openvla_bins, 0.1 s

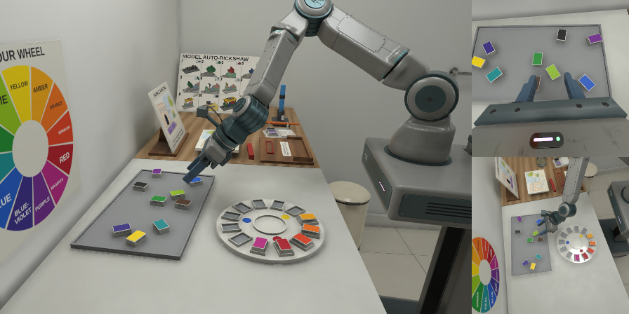R -119 41 890, -69 65 33, 6 -41 91, 51. Base. Camera 463, 4 -93 -37

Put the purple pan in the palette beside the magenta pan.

117 123 141 128 126 126 119 128 128 128
